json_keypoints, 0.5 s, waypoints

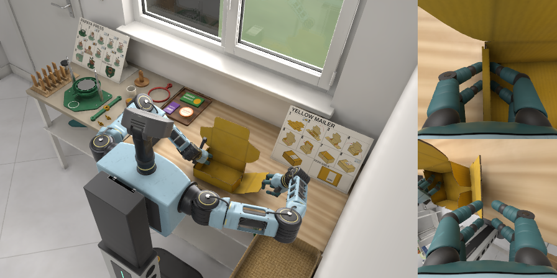R 485 -311 119, 10 56 -82, 6 -83 -55, 13, tips 19 -14 131, 19 15 131, -19 15 131, -19 -14 131. L 528 59 39, 62 2 -79, 4 -100 0, 3, tips 19 7 128, 19 -12 128, -19 -11 127, -19 9 127. Base. Camera -531 -607 1492, 59 36 -72, 55 -84 3
{"right": {"points": [473.2, -378.1, 218.3, 484.4, -297.6, 128.5, 486.4, -325.0, 110.2], "thumb": [18.6, -14.5, 130.8], "index": [18.6, 14.6, 130.9], "middle": [-18.6, 15.1, 130.9], "ring": [-18.6, -14.3, 130.9]}, "left": {"points": [453.9, 56.2, 133.8, 528.3, 47.4, 39.4, 527.5, 70.3, 39.4], "thumb": [18.7, 7.2, 128.2], "index": [18.6, -11.9, 127.6], "middle": [-18.6, -11.1, 127.3], "ring": [-18.6, 8.7, 127.2]}, "base": [0.0, 0.0, 0.000]}

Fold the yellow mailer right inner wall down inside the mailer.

{"right": {"points": [491.5, -412.1, 150.8, 487.5, -318.9, 73.5, 488.5, -343.1, 51.3], "thumb": [18.8, -13.9, 130.9], "middle": [-18.6, 15.6, 130.6], "ring": [-18.6, -15.0, 131.3]}, "left": {"points": [454.0, 56.2, 132.7, 528.1, 48.8, 38.1, 527.3, 68.8, 38.1], "thumb": [18.4, -11.6, 117.3], "index": [18.6, 13.0, 112.6], "middle": [-18.6, 13.1, 111.6], "ring": [-18.6, -2.1, 122.6]}, "base": [0.0, -0.1, 0.000]}
